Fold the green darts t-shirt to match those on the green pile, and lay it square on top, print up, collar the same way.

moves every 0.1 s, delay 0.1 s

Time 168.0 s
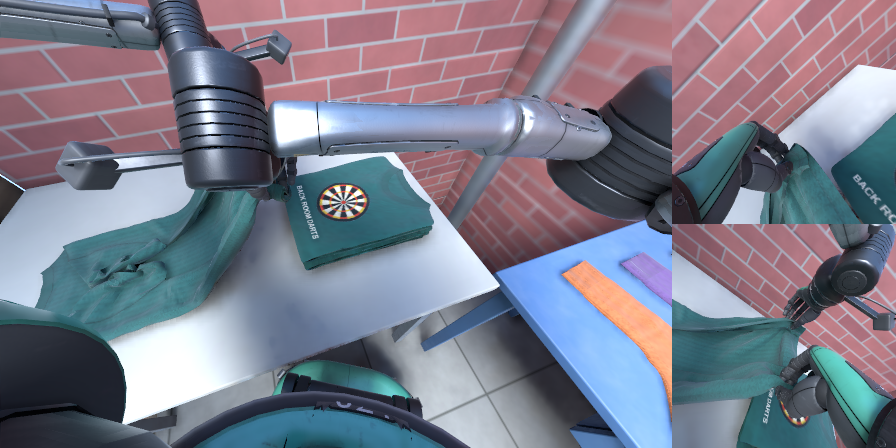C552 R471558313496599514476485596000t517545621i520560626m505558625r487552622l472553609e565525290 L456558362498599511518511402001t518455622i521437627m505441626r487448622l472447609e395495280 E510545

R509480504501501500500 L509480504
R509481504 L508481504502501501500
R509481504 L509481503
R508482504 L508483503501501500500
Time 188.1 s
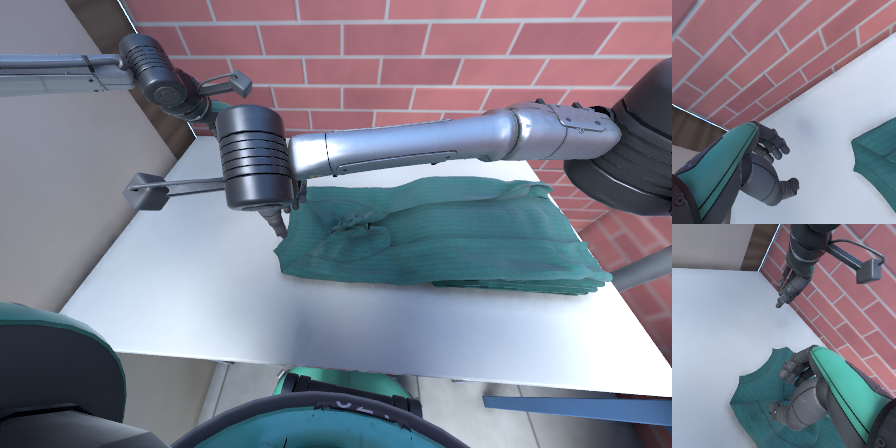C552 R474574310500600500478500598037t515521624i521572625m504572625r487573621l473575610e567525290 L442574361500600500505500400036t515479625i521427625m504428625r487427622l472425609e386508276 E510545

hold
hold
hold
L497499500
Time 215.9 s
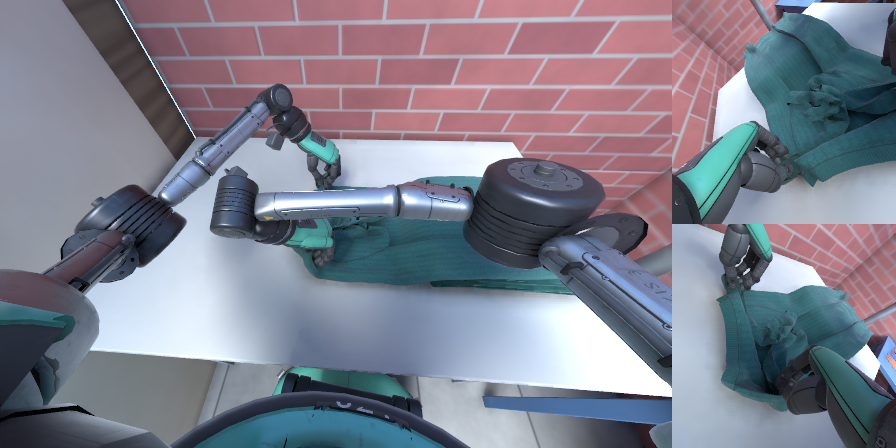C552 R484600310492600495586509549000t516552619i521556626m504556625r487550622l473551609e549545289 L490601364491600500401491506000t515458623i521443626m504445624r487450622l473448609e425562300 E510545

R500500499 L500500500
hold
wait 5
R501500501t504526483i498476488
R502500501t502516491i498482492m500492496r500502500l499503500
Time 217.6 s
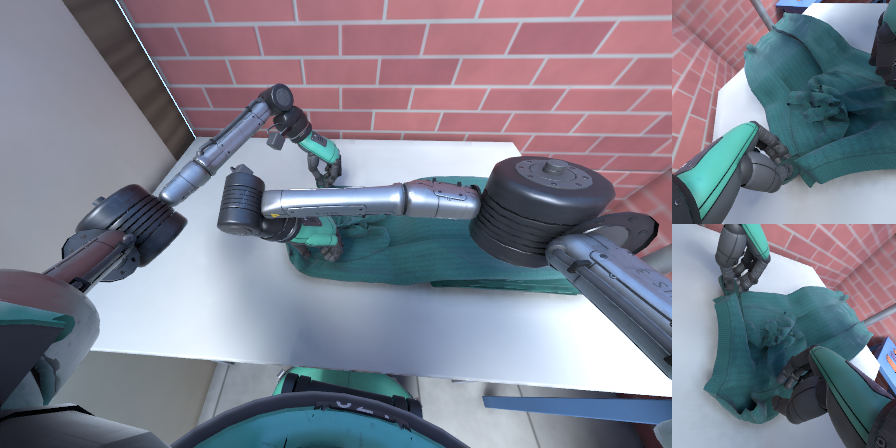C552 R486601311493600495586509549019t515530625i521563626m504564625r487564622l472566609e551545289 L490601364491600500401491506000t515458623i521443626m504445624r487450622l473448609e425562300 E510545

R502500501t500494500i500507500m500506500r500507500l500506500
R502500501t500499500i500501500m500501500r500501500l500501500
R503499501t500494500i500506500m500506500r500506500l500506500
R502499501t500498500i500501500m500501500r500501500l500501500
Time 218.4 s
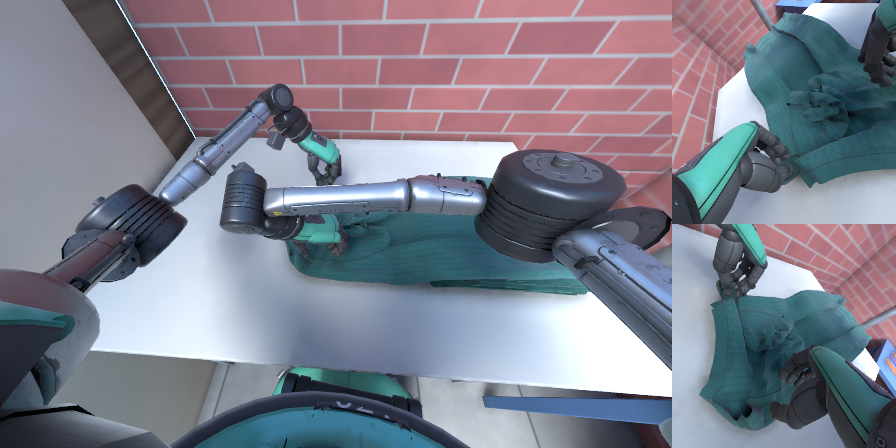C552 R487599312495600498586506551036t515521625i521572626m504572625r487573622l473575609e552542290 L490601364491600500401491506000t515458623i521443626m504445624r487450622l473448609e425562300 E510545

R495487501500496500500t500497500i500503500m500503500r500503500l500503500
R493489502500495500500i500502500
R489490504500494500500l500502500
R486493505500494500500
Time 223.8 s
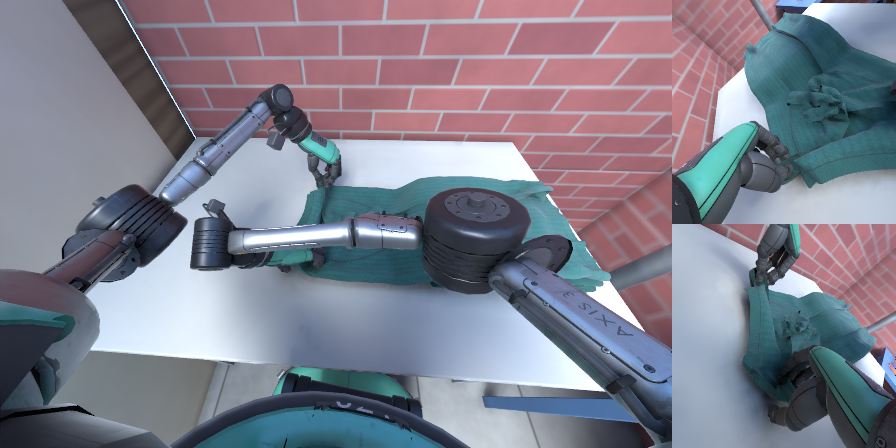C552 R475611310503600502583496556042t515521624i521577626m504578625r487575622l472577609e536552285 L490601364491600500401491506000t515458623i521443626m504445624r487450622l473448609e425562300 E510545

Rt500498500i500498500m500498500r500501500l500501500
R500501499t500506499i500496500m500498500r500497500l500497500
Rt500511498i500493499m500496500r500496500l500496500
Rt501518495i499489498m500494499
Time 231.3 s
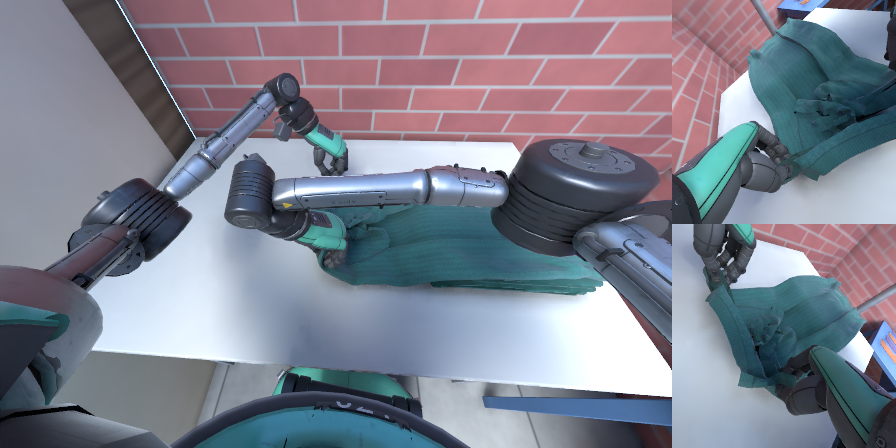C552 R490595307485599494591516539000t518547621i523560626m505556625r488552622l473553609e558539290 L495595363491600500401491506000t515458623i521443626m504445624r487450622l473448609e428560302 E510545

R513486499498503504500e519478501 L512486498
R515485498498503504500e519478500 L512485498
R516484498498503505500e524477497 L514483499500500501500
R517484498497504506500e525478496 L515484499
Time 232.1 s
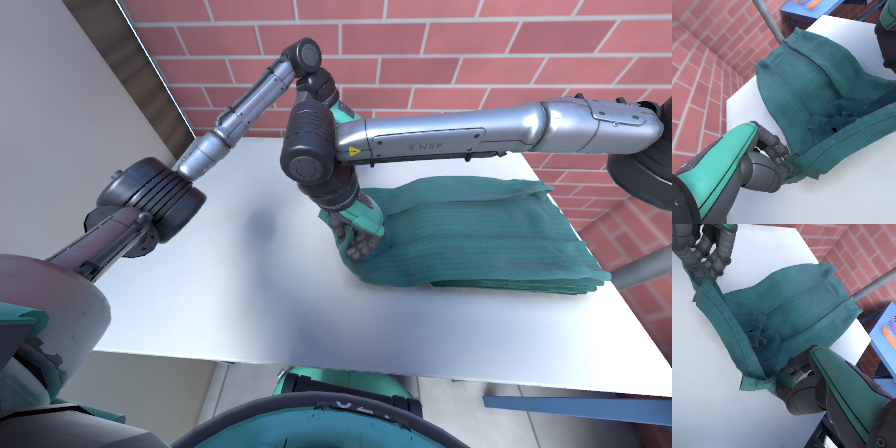C552 R502582306468594490590533528000t518547621i523560626m505556625r488552622l473553609e577521287 L507581362488599501401488505000t515458623i521443626m504445624r487450622l473448609e436554306 E510545

R520480498497506509500 L518481498
R520481498497505509500 L519480498500499502500
R520481498497505509500 L518481498500499501500
R519481498498506509500 L518480499501498501500
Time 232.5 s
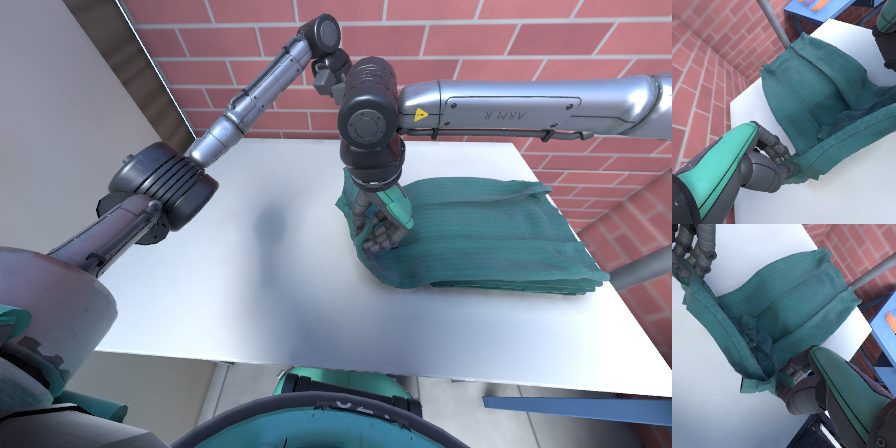C552 R510575305456589490587546520000t518547621i523560626m505556625r488552622l473553609e590520281 L514574362486599500401486504000t515458623i521443626m504445624r487450622l473448609e443549308 E510545

R519481498498506508500 L517480499501498501500
R518482498498505508500 L517480498500499502500
R518482498498505509500 L517481498500499502500
R518482498499505509500 L517481498
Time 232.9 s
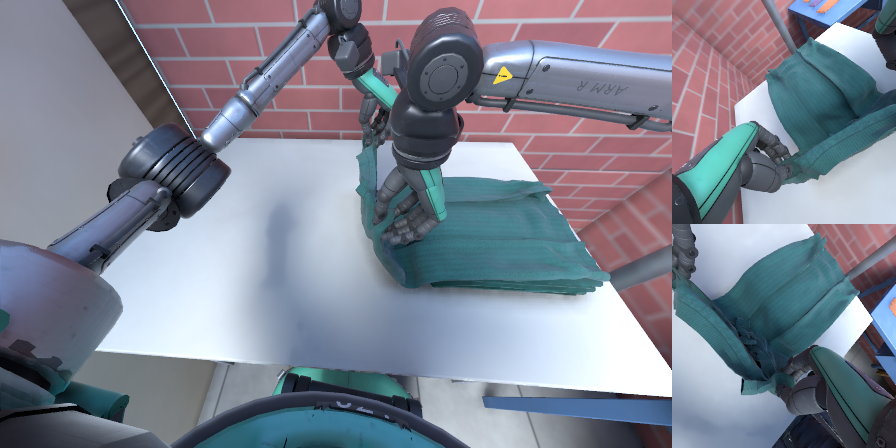C552 R517567304445583492582556512000t518547621i523560626m505556625r488552622l473553609e601520274 L521567361484599500401484501000t515458623i521443626m504445624r487450622l473448609e449544309 E510545

R518482498499506509500 L517481499500498501500
R518482498499505509500 L517481498
R518483497499505509500 L517481498500499501500
R518483498499505509500 L517481498500499502500
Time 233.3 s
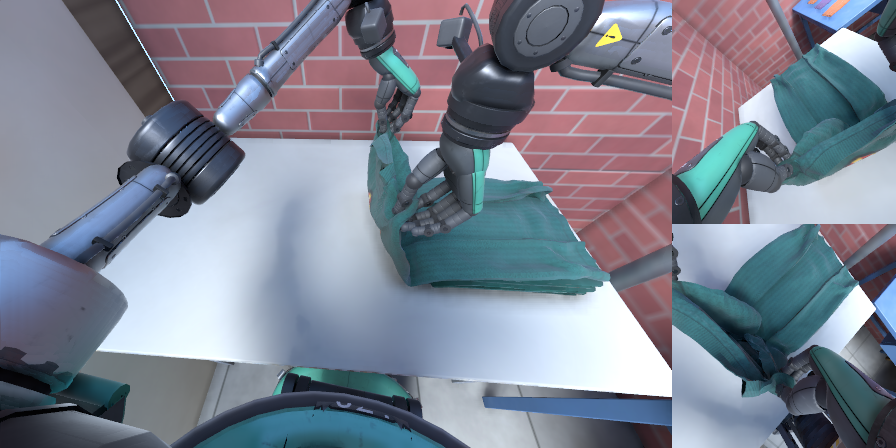C552 R524560304434575496575566505000t517547621i523560626m505556625r488552622l473553609e609521265 L527559360483598500402483500000t515458623i521443626m504445624r487450622l473448609e456537310 E510545

R518483498500505509500 L517481499
R517483498500505509500 L516482499501499501500
R516484497500505508500 L515483499501499501500
R515485498499504507500 L514484498e515480497
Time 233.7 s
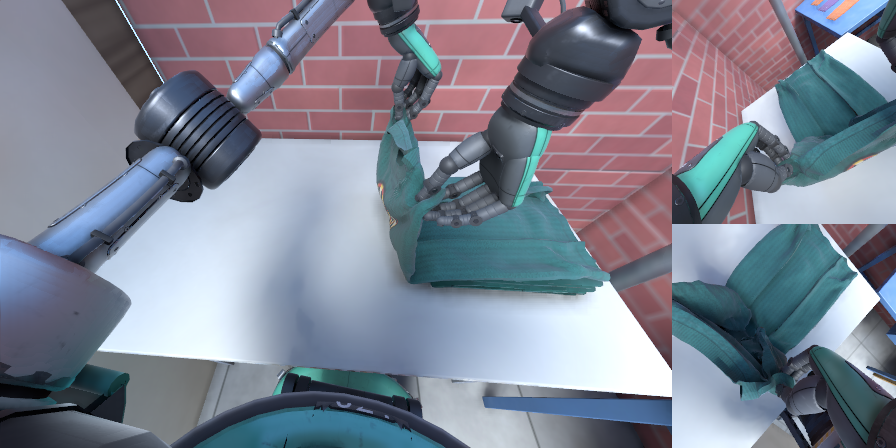C552 R530553303425566501566575500000t517547621i523560626m505556625r488552622l473553609e616522256 L534552360481598500402481498000t515458623i521443626m504445624r487450622l473448609e464530308 E510545

R514486498499503507500 L513485498500499501500e514477496
R513487498500503507500 L512486499e513478495
R512488498500503506500 L512487499e515480494
R510490498500503505500 L510489499500499500500e514484494
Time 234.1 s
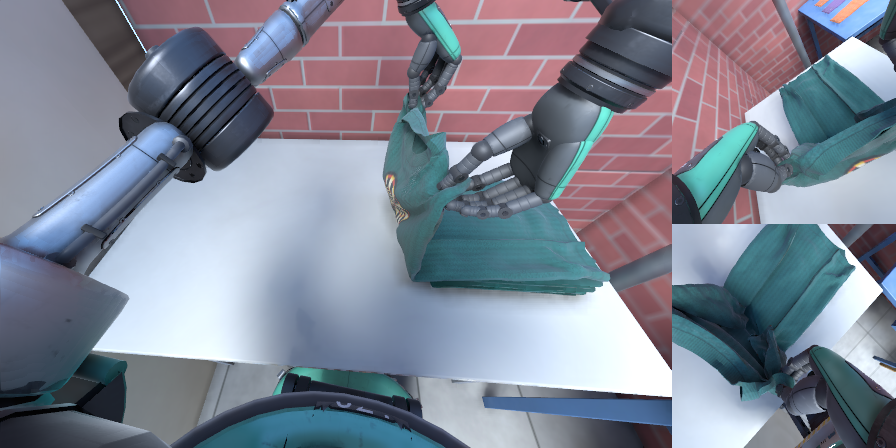C552 R535548303420559504559580497000t517547621i523560626m505556625r488552622l473553609e620523248 L539547359480598499402480497000t515458623i521443626m504445624r487450622l473448609e470522306 E510545

R506493499 L506493500e509490496
R502497500500501501500 L502497500
hold
hold
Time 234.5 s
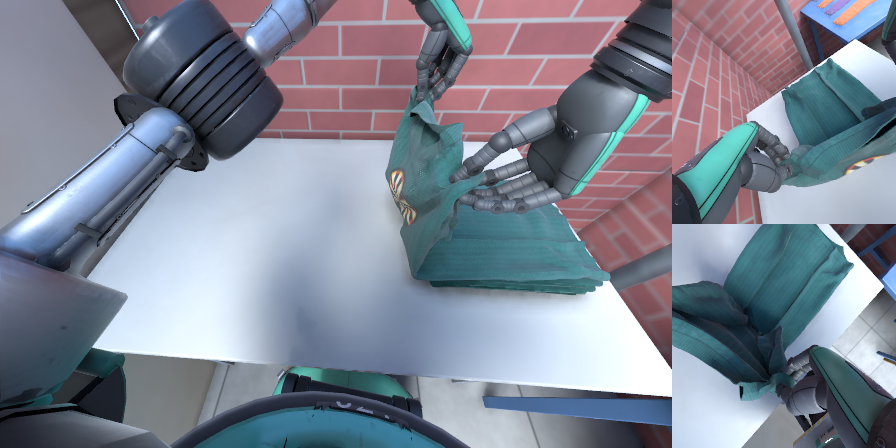C552 R537546303418557505557582496000t517547621i523560626m505556625r488552622l473553609e621523246 L540545359480598499402480496000t515458623i521443626m504445624r487450622l473448609e472519305 E510545

hold
hold
hold
hold
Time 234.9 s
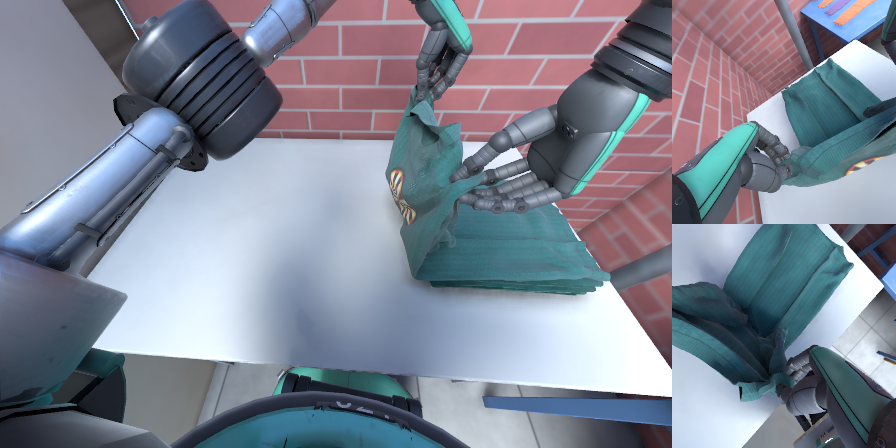C552 R537546303418557505557582496000t517547621i523560626m505556625r488552622l473553609e621523246 L540545359480598499402480496000t515458623i521443626m504445624r487450622l473448609e472519305 E510545

hold
hold
hold
R498500500 L497499500 B500499499
R495500501500499500500 L493500501 B500498497
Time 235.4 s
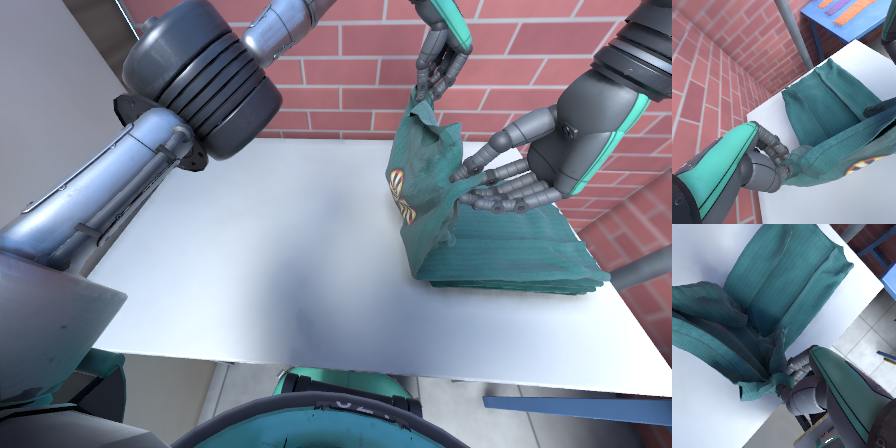C552 R537546303418557505557582496000t517547621i523560626m505556625r488552622l473553609e621523246 L540545359480598499402480496000t515458623i521443626m504445624r487450622l473448609e472519305 E510545

R492500502 L489500502500499501500 B500496494
R489499503500498500500 L486500503500498501500 B501495492
R487499503500498500500 L483499503500497500500 B501493489
R484499504500497500500 L478500504500497500500 B501492487
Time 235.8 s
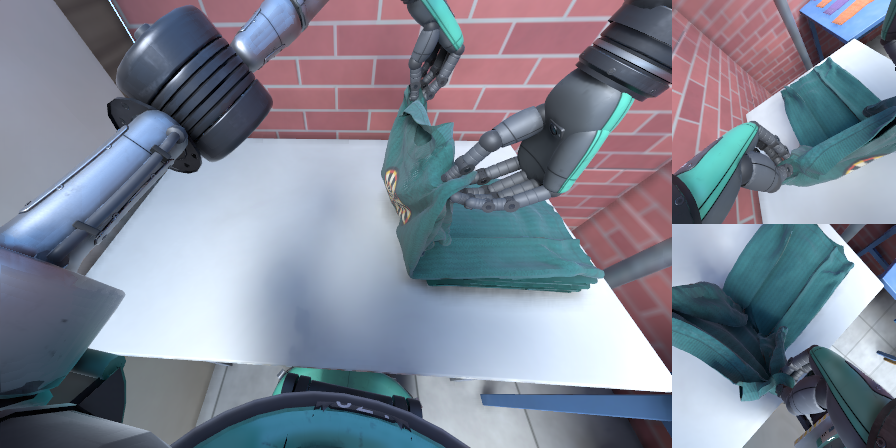C552 R533545304418557504557582497000t517547621i523560626m505556625r488552622l473553609e619522250 L536545360479598499402479495000t515458623i521443626m504445624r487450622l473448609e467521308 E510545

R480500505500497501500 L474500504500497500500 B501490485
R478500504500496501500e488494518 L471499504500497500500 B501489483
R476500504500496500500 L468500504500496500500 B501488481
R474499504500496500500 L465499504499496500500 B501487479
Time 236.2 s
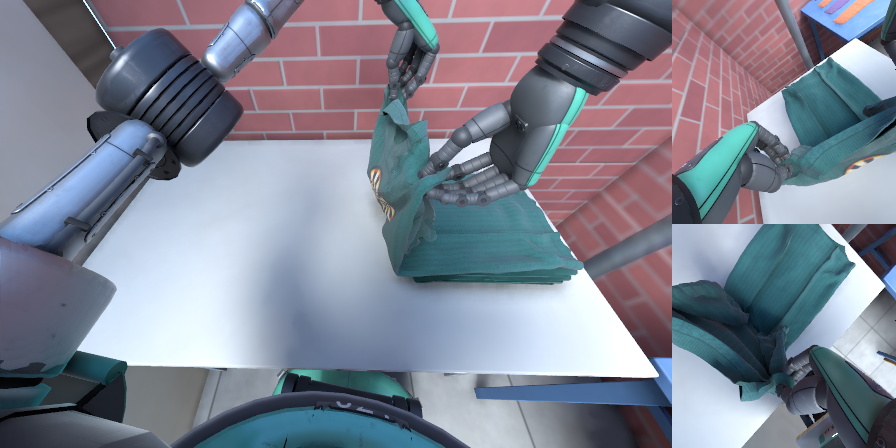C552 R524546306418557499557582500000t517547621i523560626m505556625r488552622l473553609e615521258 L523545362480598498403480489000t515458623i521443626m504445624r487450622l473448609e455525310 E510545

R471500504500496500500 L462500503499495501500 B501486478
R469500505500495500500 L460499504500495501500e465506501 B501486477
R468499505500495501500 L458500503500495501500 B501485476
R467499504500495501500 L456499502500495500500 B502484475
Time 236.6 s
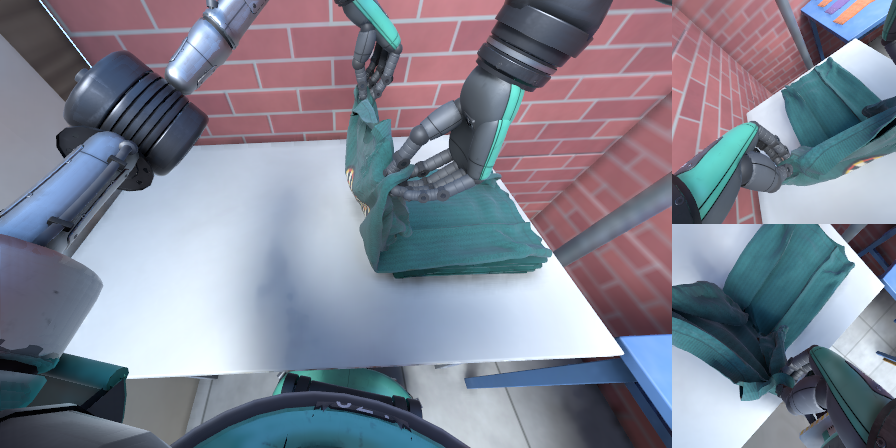C552 R513546307418558494558582503000t517547621i523560626m505556625r488552622l473553609e608519267 L510545364479598497404479484000t515458623i521443626m504445624r487450622l473448609e442528311 E510545

R466498503501495500500 L456499502499495500500 B502484474
R467499503501495500500 L457500501499495500500 B501484474
R466499502500495500500 L456500500500495500500 B501484474
R466500501500495501500e474494517 L455499498500495500500 B501483475
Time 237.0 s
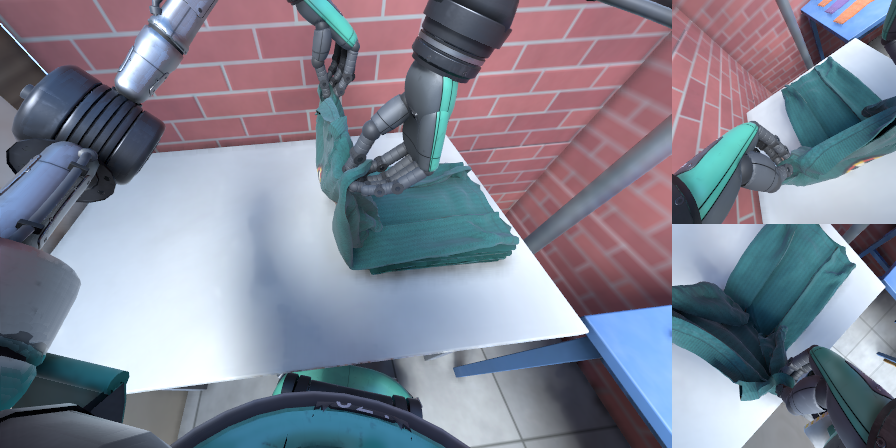C552 R500545308419558489557582508000t517547621i523560626m505556625r488552622l473553609e598518275 L492545365480598495405479477000t515458623i521443626m504445624r487450622l473448609e429532309 E510545

R467499500500495501500 L457498497500495500500 B502484475
R469500501500495500500 L458500498499495501500 B501484475
R470500500500495500500 L460500497500495501500 B501485476
R470500499500495500500 L461500497500495500500 B501486478
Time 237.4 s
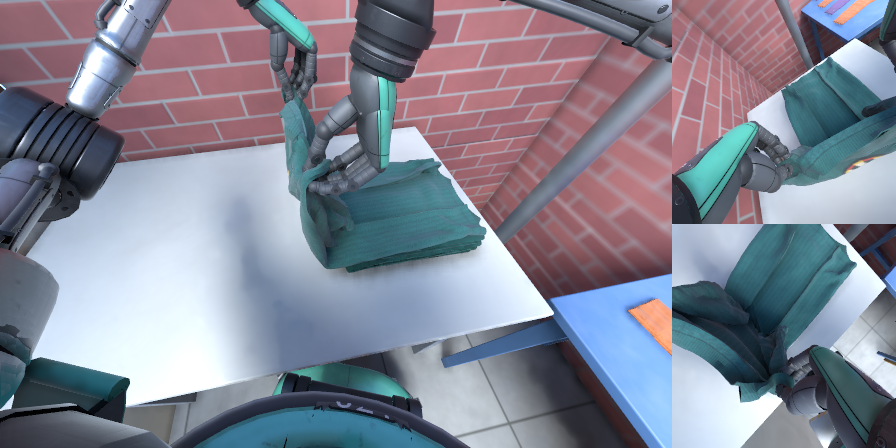C552 R487546309420558483556582511000t517547621i523560626m505556625r488552622l473553609e587516282 L475545364480598494407479470000t515458623i521443626m504445624r487450622l473448609e417534305 E510545

R472499498500496501500 L464499496500495500500 B502487479
R474499498500496501500 L467499496499496500500e478499488 B501488480
R477499499500497500500 L470500496499497500500 B501489482
R480499498500497500500 L474499496500497500500 B501490485
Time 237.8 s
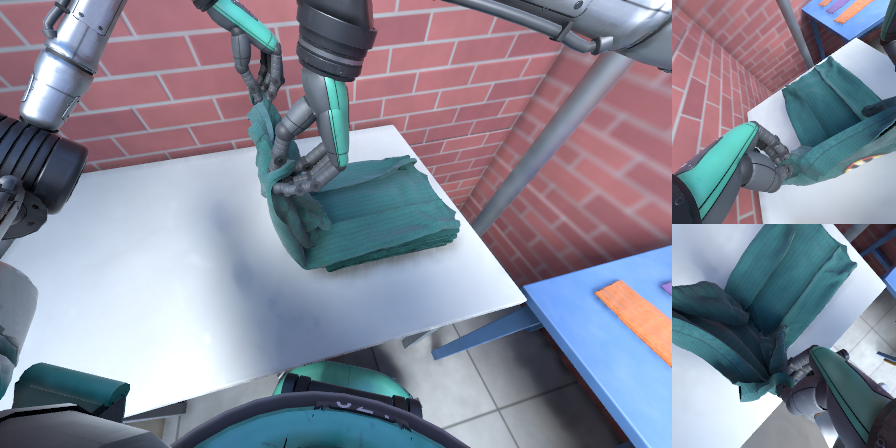C552 R476546308421557478555582515000t517547621i523560626m505556625r488552622l473553609e578516286 L461545363481598492409479464000t515458623i521443626m504445624r487450622l473448609e408534300 E510545

R482499497500497500500 L477499496500497501500 B501491487
R485500498 L481500497 B501493489
R489500499500499500500 L485500497500498500500 B500495491
R492499499500499500500 L489499498 B500496493
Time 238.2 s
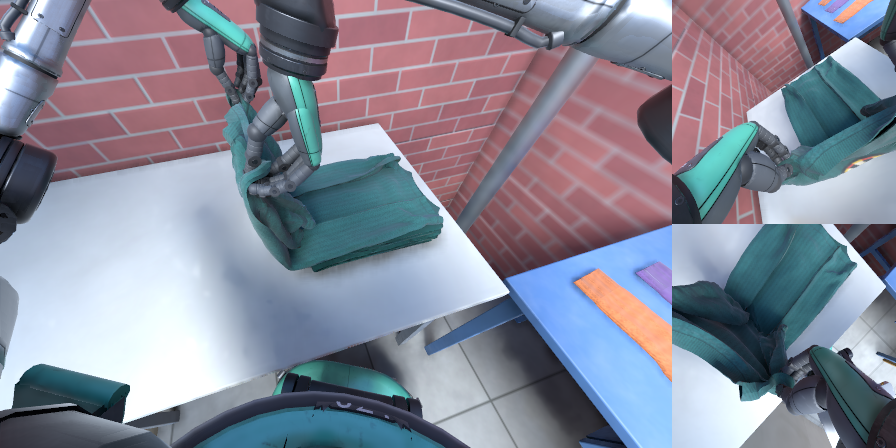C552 R469545307422557475555582517000t517547621i523560626m505556625r488552622l473553609e571515288 L452545361481598492410479462000t515458623i521443626m504445624r487450622l473448609e402535297 E510545

R494500499 L493500499 B500497496
R501499499 L503499500500501500500 B501499498
R504500500 L506500501 B501499498
R501500499 L500500500 B501498495
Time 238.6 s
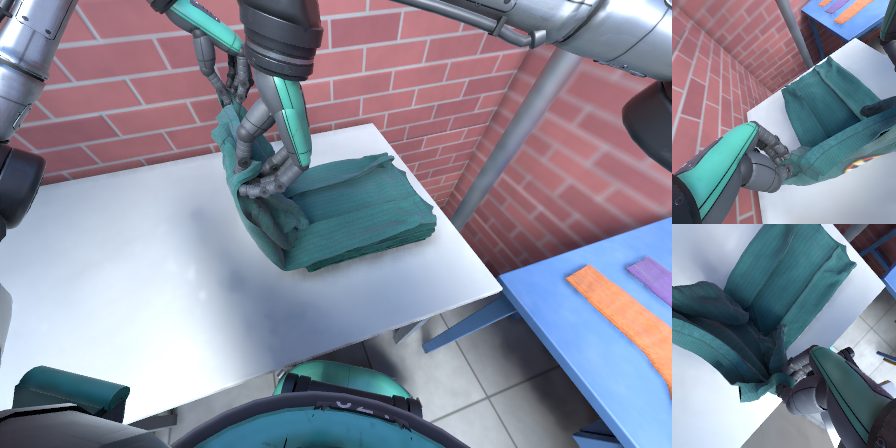C552 R468545307422557475555582517000t517547621i523560626m505556625r488552622l473553609e571515288 L451545361481598492410479461000t515458623i521443626m504445624r487450622l473448609e402535297 E510545

R494500497500499500500 L491500496500499500500 B501497492
R489499495500498500500 L485499493500498500500 B502496489
R485499495500497500500 L480499492500497500500 B503495486
R482499494500497500500 L476499492500496500500 B503493484
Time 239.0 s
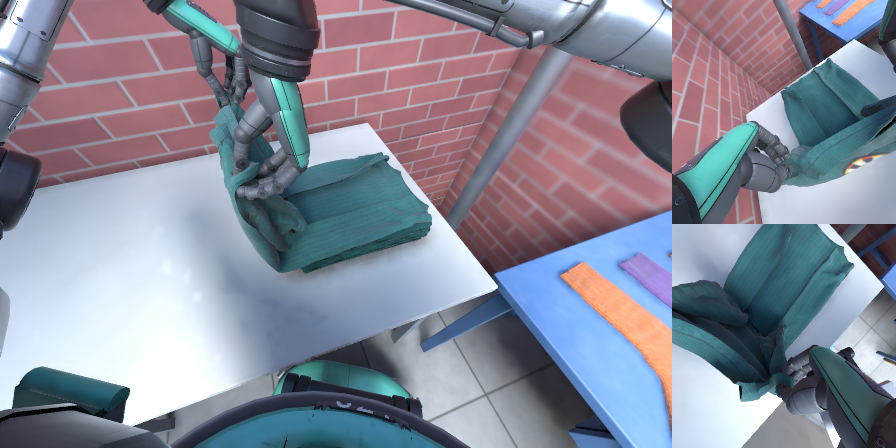C552 R466545306423558473555582518000t517547621i523560626m505556625r488552622l473553609e568515289 L447545360481598491411480460000t515458623i521443626m504445624r487450622l473448609e399535295 E510545

R481500494500496501500 L473500491500496501500 B503493481
R479500492500496501500 L471500489500496501500 B504492479
R477499490500496500500 L469498486500495500500 B505491477
R475499490500495500500 L467499486499495500500 B505490477
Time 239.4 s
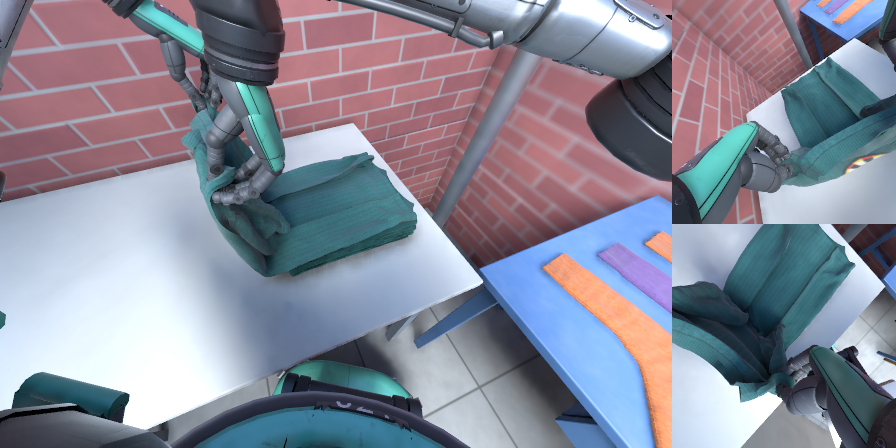C552 R458545303424557469553582521000t517547621i523560626m505556625r488552622l473553609e560514289 L436545356481598491413479454000t515458623i521443626m504445624r487450622l473448609e392535288 E510545

R475500490500495500500 L466500485499495500500 B505490476
R475499489500495501500 L467500484500495500500 B504491475
R475499488500495500500 L467499484500495500500 B504491475
R476499488500495500500 L468499483500495500500 B504491475
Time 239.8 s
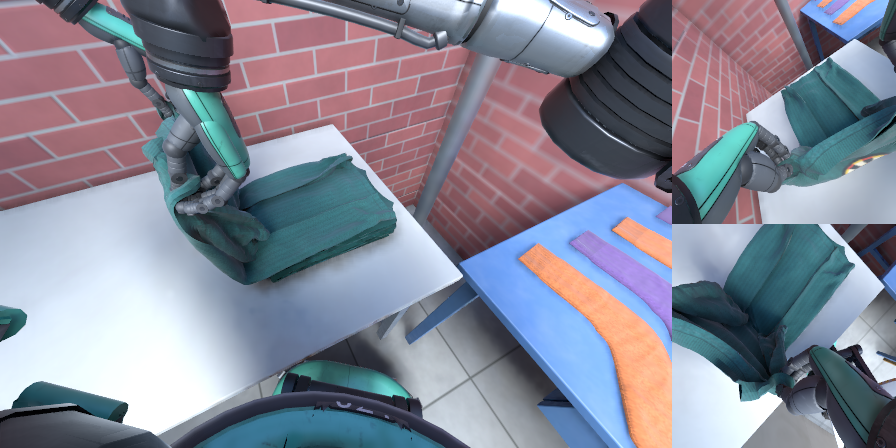C552 R447545299426557464551582525000t517547621i523560626m505556625r488552622l473553609e550514289 L423545350483598489417480448000t515458623i521443626m504445624r487450622l473448609e384534277 E510545

R477499488500496500500 L468499483500495500500 B505491477
R480500489500496501500 L472500485500496500500 B505491478
R481500490500496501500 L475499486499496500500 B504492480
R483500491500496500500 L478499487499497500500 B503493482
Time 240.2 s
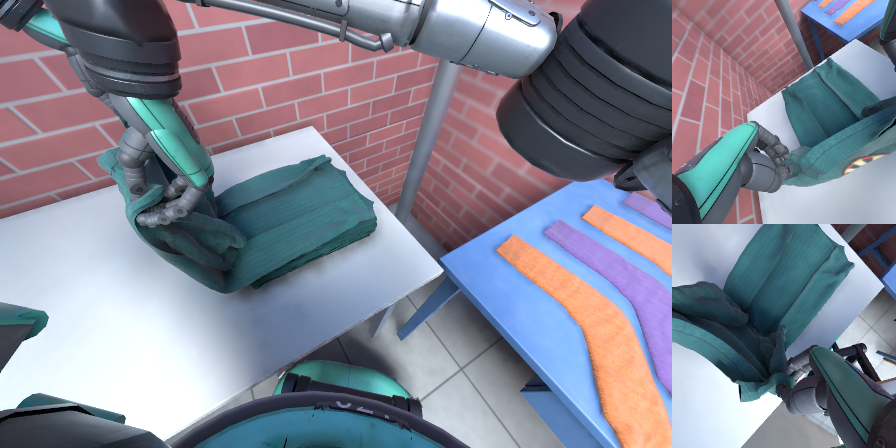C552 R439546294429557459550582528000t517547621i523560626m505556625r488552622l473553609e542513288 L411545344483598488420480443000t515458623i521443626m504445624r487450622l473448609e378530267 E510545

R486499491 L480499487500497501500 B503494485
R488499492500498500500 L483500489 B503495488
R491499494 L488500493500498500500 B502497491
R495500497500499500500 L493500496 B501498493
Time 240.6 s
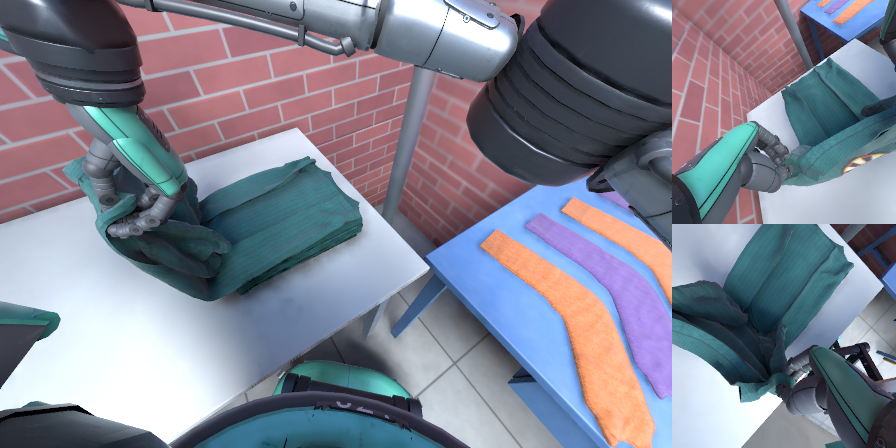C552 R433545291430557457549582530000t517547621i523560626m505556625r488552622l473553609e536513287 L403545339483598488422479441000t515458623i521443626m504445624r487450622l473448609e375527259 E510545

R497500498
L498499498
L500499499
hold
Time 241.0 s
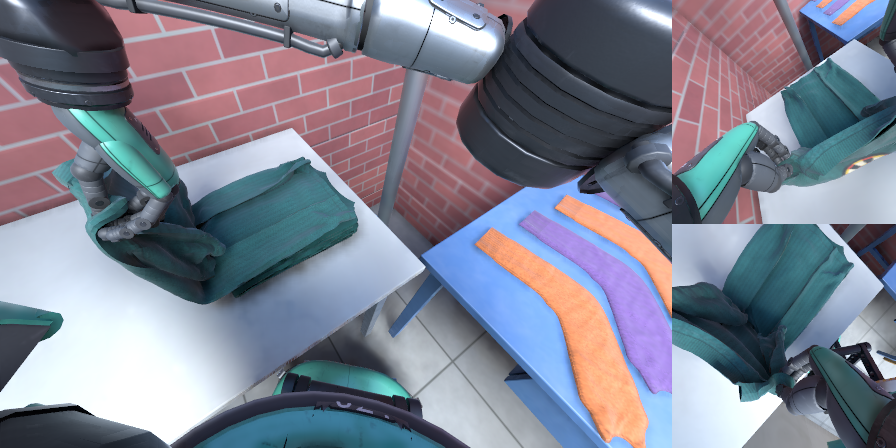C552 R432545290431557456549582530000t517547621i523560626m505556625r488552622l473553609e535513287 L402545338484598487423479440000t515458623i521443626m504445624r487450622l473448609e374526258 E510545

hold
hold
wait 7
R501499500 L501499500
R505497502 L504497502
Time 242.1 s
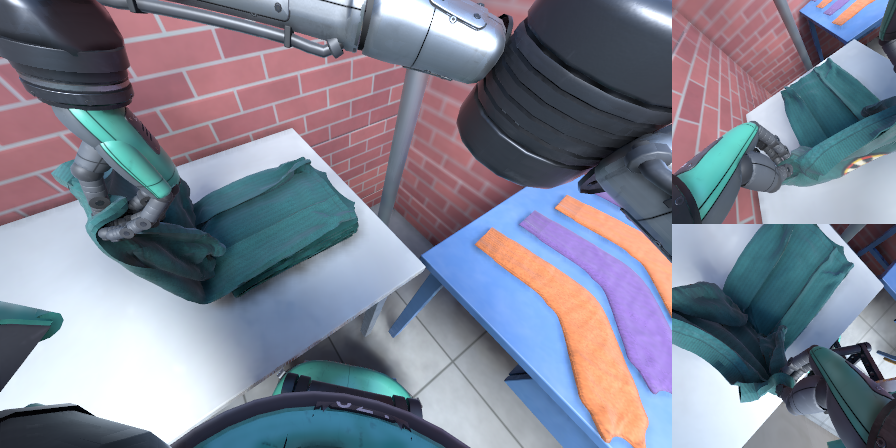C552 R432545291431557456549582530000t517547621i523560626m505556625r488552622l473553609e535513287 L402545338484598487423479440000t515458623i521443626m504445624r487450622l473448609e375526258 E510545

R509495505500501501500e511493501 L509495505500500501500
R513493507e514489501 L513494508499500501500
R515492509499501501500e516485500 L515493509
R516492509499501501500e516484498 L515493510499500501500e505504513
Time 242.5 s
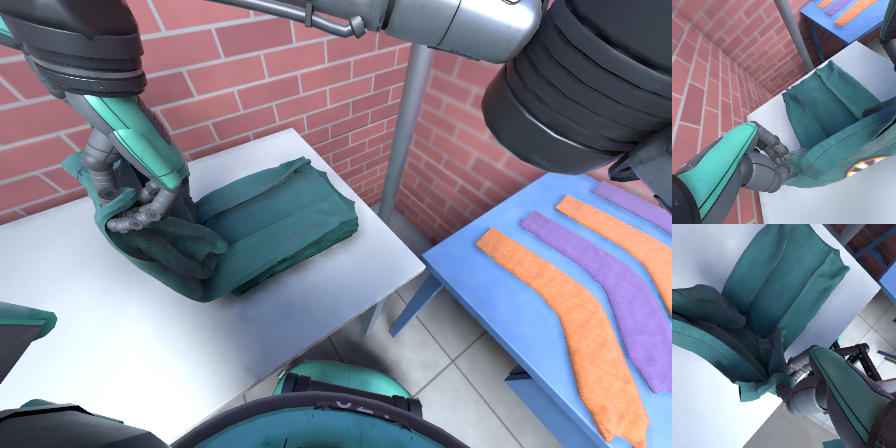C552 R437543293430557457548582529000t517547621i523560626m505556625r488552622l473553609e540509287 L406543341483598486423478440000t515458623i521443626m504445624r487450622l473448609e377529264 E510545

R516491510e517482497 L516491510499500502500e510506522
R518493510500501501500e518485497 L518493511499500502500e514511529
R519493511499501501500e518486497 L519494512499500502500
R521494513499502501500e520488497 L520494513499499502500
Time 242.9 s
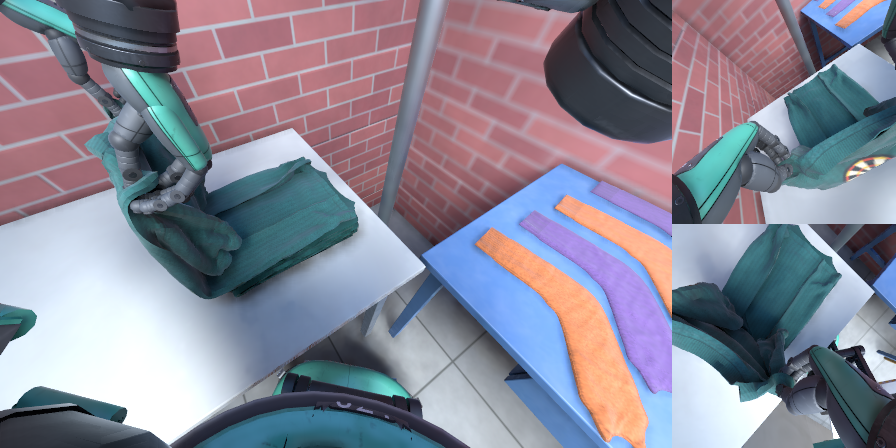C552 R444540297428555458548583528000t517547621i523560626m505556625r488552622l473553609e547503286 L413540345481597485424476440000t515458623i521443626m504445624r487450622l473448609e381532274 E510545

R521495513499502501500e519492498 L521495513
R523497513500502501500 L523497514498500502500
R524498513500502501500 L524499515498500503500
R525502514499502501500 L525502515498500503500
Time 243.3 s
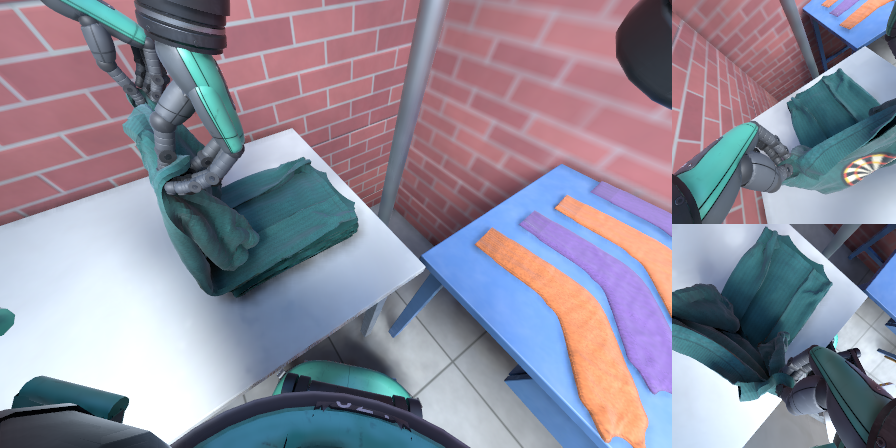C552 R452539303426554460547584526000t517547621i523560626m505556625r488552622l473553609e556501286 L422539351478596483425472440000t515458623i521443626m504445624r487450622l473448609e388533284 E510545

R525504515499502501500 L525504516498500503500e516498518
R526506516499502501500 L526506516498500503500e516493518
R526508516499502501500 L526508516498499503500
R526510516499502501500 L526510516498499503500
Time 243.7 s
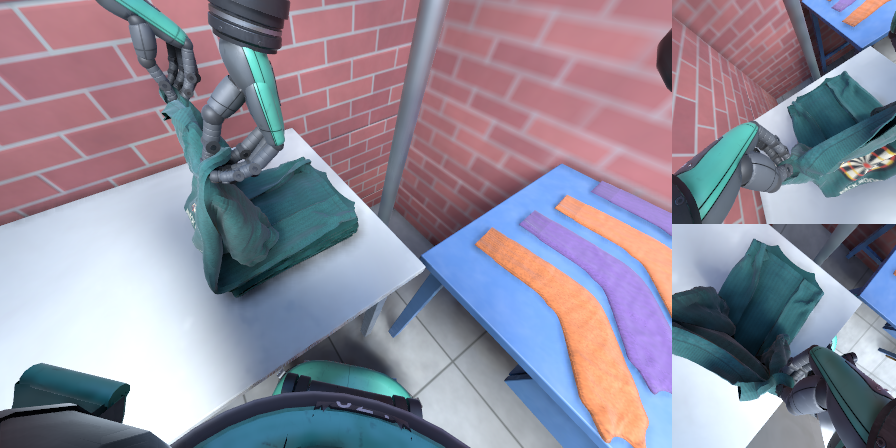C552 R464542310424552462546585523000t517547621i523560626m505556625r488552622l473553609e565504286 L433542358474594479427467441000t515458623i521443626m504445624r487450622l473448609e395531291 E510545

R526513515500502501500 L526512516498500503500
R526514514500502501500e521515500 L526513516498500504500
R525516514499503501500 L525515515497500504500
R524518514499503501500 L524517515497500504500
